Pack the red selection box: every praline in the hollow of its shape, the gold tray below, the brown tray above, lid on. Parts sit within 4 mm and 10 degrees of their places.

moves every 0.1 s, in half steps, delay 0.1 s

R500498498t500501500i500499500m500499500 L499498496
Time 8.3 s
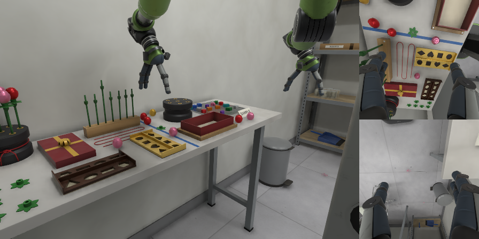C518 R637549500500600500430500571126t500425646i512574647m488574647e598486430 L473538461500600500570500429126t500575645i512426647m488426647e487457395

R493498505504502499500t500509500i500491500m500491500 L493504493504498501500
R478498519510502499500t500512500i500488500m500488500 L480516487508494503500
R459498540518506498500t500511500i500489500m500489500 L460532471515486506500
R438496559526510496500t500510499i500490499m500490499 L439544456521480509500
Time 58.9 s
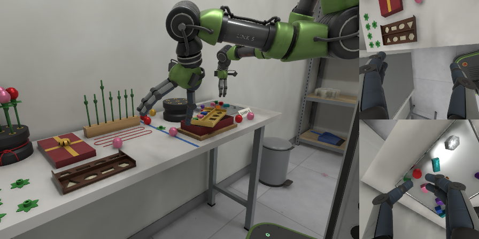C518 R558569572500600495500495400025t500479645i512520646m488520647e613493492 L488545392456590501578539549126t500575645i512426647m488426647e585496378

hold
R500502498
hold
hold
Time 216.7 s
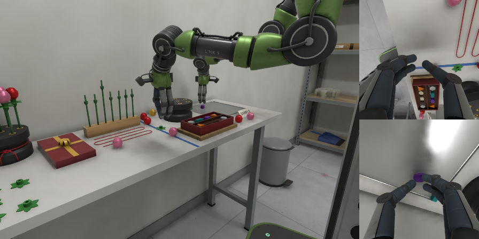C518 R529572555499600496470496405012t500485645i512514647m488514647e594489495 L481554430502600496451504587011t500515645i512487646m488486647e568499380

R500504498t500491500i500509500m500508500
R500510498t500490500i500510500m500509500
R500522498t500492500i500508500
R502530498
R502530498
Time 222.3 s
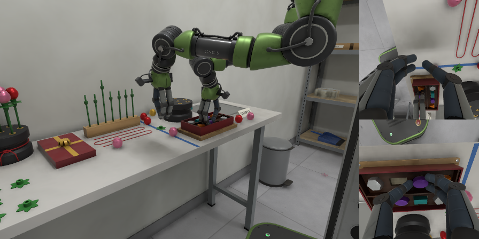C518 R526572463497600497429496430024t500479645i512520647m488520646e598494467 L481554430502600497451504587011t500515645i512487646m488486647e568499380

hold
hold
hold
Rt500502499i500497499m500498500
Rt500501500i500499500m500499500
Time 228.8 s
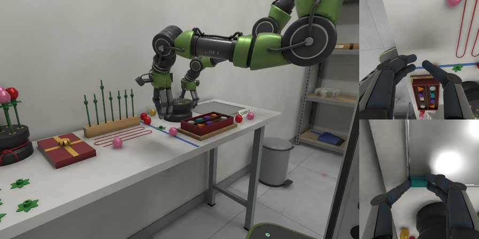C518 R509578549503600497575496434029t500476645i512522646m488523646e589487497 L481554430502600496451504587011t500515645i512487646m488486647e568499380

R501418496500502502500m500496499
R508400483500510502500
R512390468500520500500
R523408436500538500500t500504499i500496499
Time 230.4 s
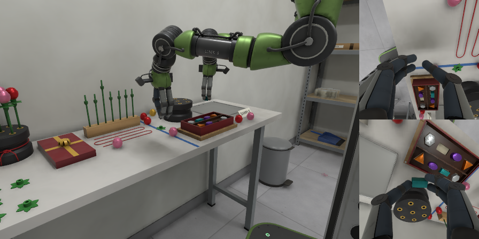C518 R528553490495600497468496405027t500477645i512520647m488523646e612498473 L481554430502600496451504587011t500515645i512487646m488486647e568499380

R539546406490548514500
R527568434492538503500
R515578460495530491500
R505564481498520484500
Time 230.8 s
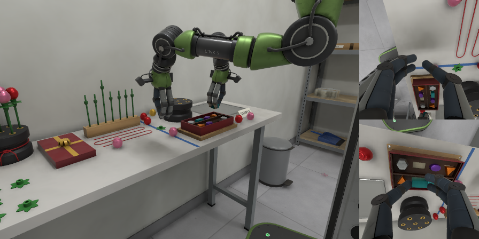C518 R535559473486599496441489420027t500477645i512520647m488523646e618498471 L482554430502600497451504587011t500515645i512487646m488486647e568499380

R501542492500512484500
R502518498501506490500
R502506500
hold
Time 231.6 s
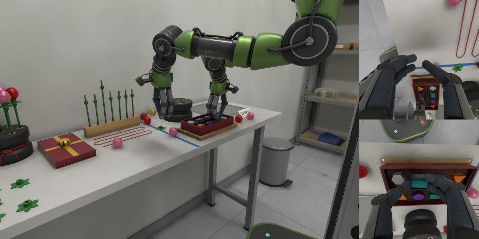C518 R535568471495600497433494426027t500477645i512520647m488523646e611497470 L481554430502600497451504587011t500515645i512487646m488486647e568499380

R502502500500496500500
R502506498500494500500
R504512497501494496500
R502516498501496494500
R502516500501498494500
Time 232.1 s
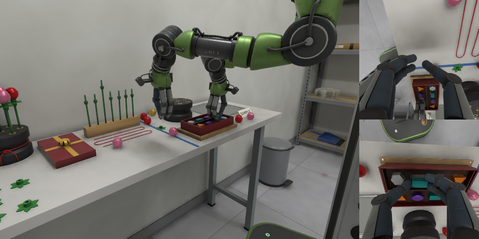C518 R535570470496600497435495424027t500477645i512520647m488523646e610497470 L481554430502600497451504587011t500515645i512487646m488486647e568499380

R500514500
hold
hold
hold
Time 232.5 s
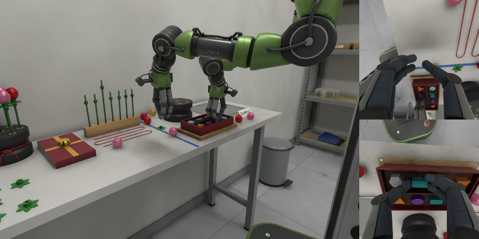C518 R535572470498600497435497424027t500477645i512520647m488523646e608497470 L481554430502600497451504587011t500515645i512487646m488486647e568499380

hold
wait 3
Rt500502500i500499500m500497500
Rt500499500i500499500m500499500
Rt500499500i500502500m500502500
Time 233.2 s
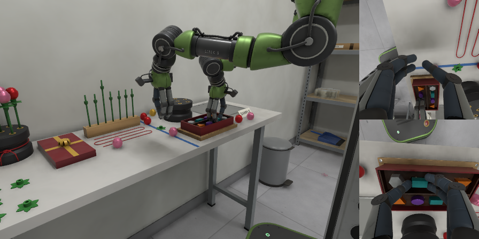C518 R535572470498600497435497424028t500477645i512520647m488523646e608497470 L481554430502600497451504587011t500515645i512487646m488486647e568499380

Rt500498500
hold
Rm500501500
R502490500500498502500i500501500
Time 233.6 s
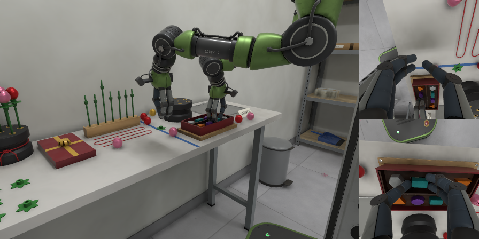C518 R535572470498600497435497424031t500475645i512522647m488525646e608497470 L481554430502600497451504587011t500515645i512487646m488486647e568499380

R502476500499496506500m500499500
R504464499499494508500i500504500m500499500
R504462499m500500501
R504470499499498504500t500499500m500501500
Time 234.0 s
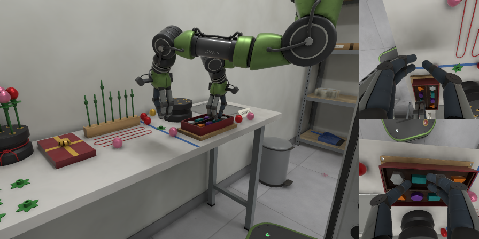C518 R535568470495600497437494422032t500475645i512524647m488525646e611497470 L481554430502600497451504587011t500515645i512487646m488486647e568499380

Ri500501500
hold
hold
hold
hold
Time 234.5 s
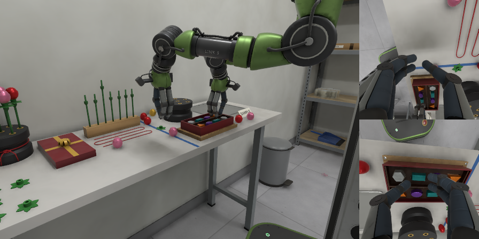C518 R535566470494600496438493422035t500474645i512525647m488525646e613498470 L481554430502600496451504587011t500515645i512487646m488486647e568499380

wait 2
R502486502499496508500
R505472507500494514500
R518454528501498520500
R532446554503506522500
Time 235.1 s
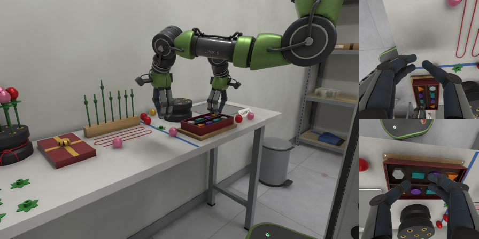C518 R535563471489599496440490421035t500474645i512525647m488526646e615498471 L481554430502600497451504587011t500515645i512487646m488486647e568499380

R544454585504518518500
R551470604504530512500
R554484616505536505500
R557490617505540503500
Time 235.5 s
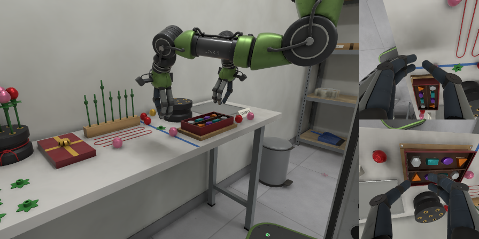C518 R542556485479598499432485428035t500474645i512525647m488526646e627499472 L482554430502600497451504587011t500515645i512487646m488486647e568499380

R557490617502540502500
R557490617500540502500
R554490610501536504500
R550492596503530506500
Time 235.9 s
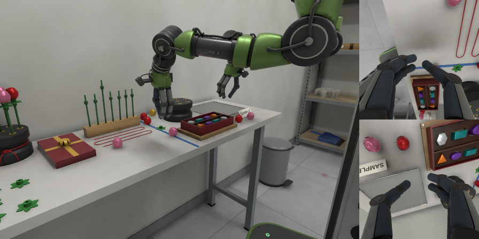C518 R552554506478598505417484446035t500474645i512525647m488526646e633499472 L481554430502600497451504587011t500515645i512487646m488486647e567499380

R538494573503522508500
R527496549503514506500
R514498526
hold
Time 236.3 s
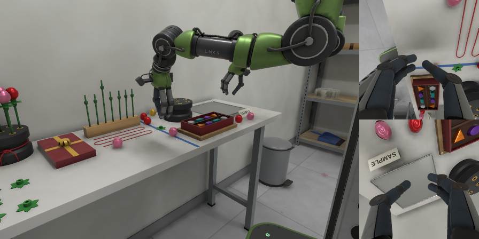C518 R558553518475597508412481456035t500474645i512525647m488526646e635499470 L481554430502600496451504587011t500515645i512487646m488486647e568499380

hold
hold
hold
B500502496
B502506484
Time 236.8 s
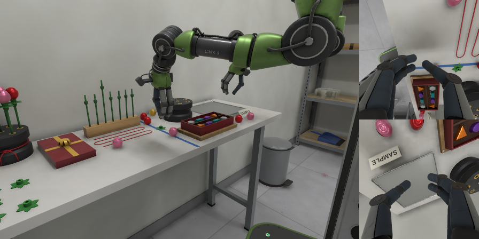C518 R558553519475597509412482457035t500474645i512525647m488526646e635499470 L481554430502600496451504587011t500515645i512487646m488486647e567499380

B504513467
B507520451
B508525440
B509528433
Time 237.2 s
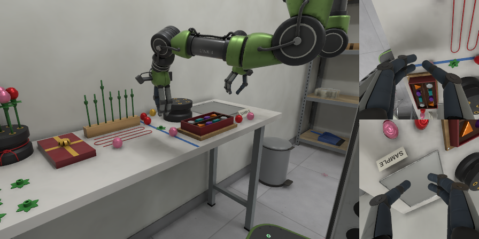C518 R564553521476596511408481464035t500474645i512525647m488526646e636499465 L480554438502600496458504591011t500515645i512487646m488486647e561499381

B509529431
B509527434
B508523442
B507518454
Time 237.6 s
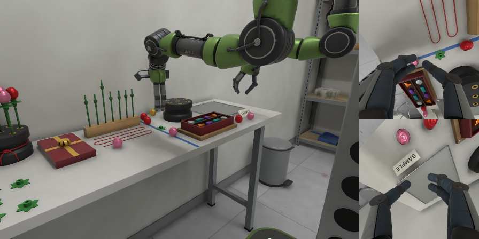C518 R575553521479597516403482483035t500474645i512525647m488526646e635499452 L476554457501600496477504597011t500515645i512487646m488486647e545499385

B504512469
hold
hold
hold
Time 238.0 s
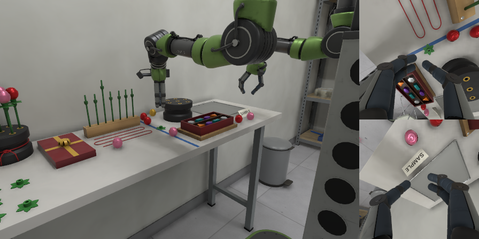C518 R581553521481597518402482493035t500474645i512525647m488526646e634499447 L476555467501600496487504599011t500515645i512487646m488486647e538499389

L504480499t500509500i500491500m500492499 B500501499
L500460500t500516500i500484500m500485499
L494428497m500486500
L487408492500496500500
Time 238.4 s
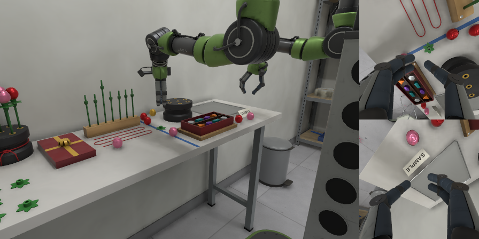C518 R582553521480596518402481493035t500474645i512525647m488526646e634499447 L477552467500600496487504599024t500522645i512480646m488480646e538499389

L469396478500490500500
L449402465500482500500m500498500
L422430450500476500500
L405460439500470500500
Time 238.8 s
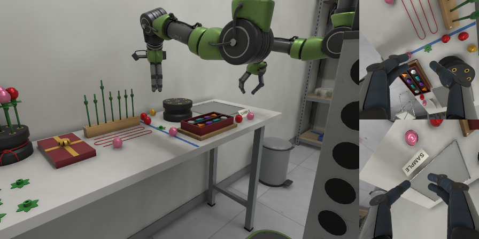C518 R581553521481597518402482493035t500474645i512525647m488526646e634499447 L472536464501600496482504598042t500531645i512471646m488471647e536499391

L392484432500468500500
L389494429498466500500
L387498429498466500500
L389498429498466502500
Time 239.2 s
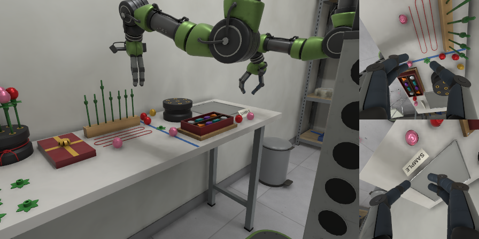C518 R582553521481597518402482493035t500474645i512525647m488526646e634499447 L454531454502600497464504593043t500531645i512471646m488471647e529498393

L389498429500466502500
L391498428500466502500
L391498428498466502500
L389498429498466502500
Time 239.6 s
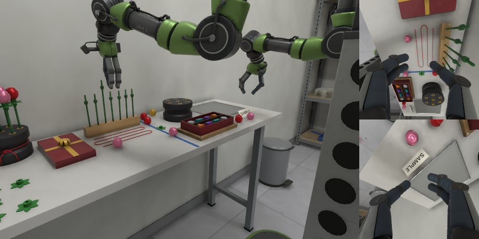C518 R582553521481597518402482493035t500474645i512525647m488526646e634499447 L435531442503600497446504584043t500531645i512471646m488471647e520496395

L389498429498466502500
L391502430500466502500
L400514433500470502500
L411532442500472502500
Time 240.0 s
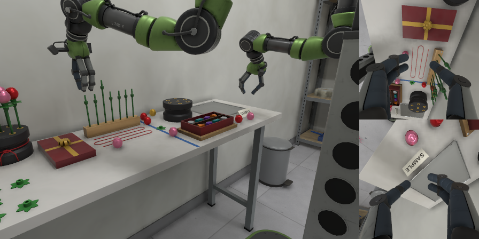C518 R581553521481597518402482493035t500474645i512525647m488526646e634499447 L415531430503600497430504571043t500531645i512471646m488471647e507492396

L431554455498478500500
L453572468498484500500
L475582481
L491586491500496502500
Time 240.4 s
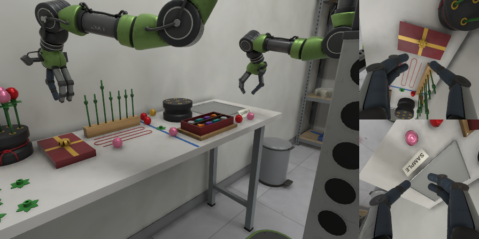C518 R581553521481597518402482493035t500474645i512525647m488526646e634499447 L401539422504600497421505560043t500531645i512471646m488471647e498488395

L497582496
L502578498
L504564499
L504548499
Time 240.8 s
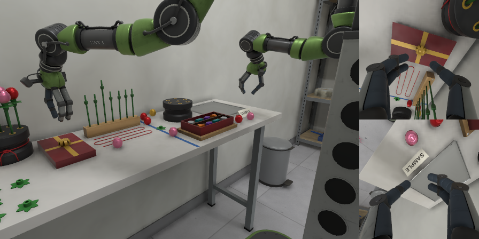C518 R581553521481597518402482493035t500474645i512525647m488526646e634499447 L399554420504600497419504559043t500531645i512471646m488471647e496487395

L504526499
hold
hold
hold
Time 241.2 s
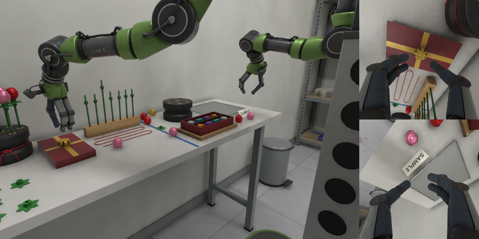C518 R581553521481597518402482493035t500474645i512525647m488526646e634499447 L400560420503600497419504559043t500531645i512471646m488471647e495487395

L502498500
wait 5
L504496501
L505496503
hold
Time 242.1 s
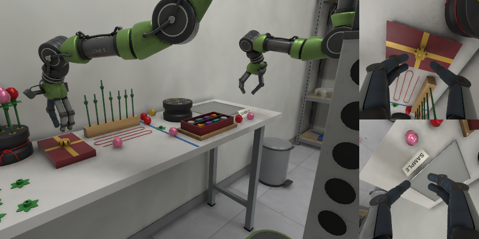C518 R581553521481597518402482493035t500474645i512525647m488526646e634499447 L400560421503600497419504559043t500531645i512471646m488471647e495487395

hold
hold
L504512499
L502528500
L502542500
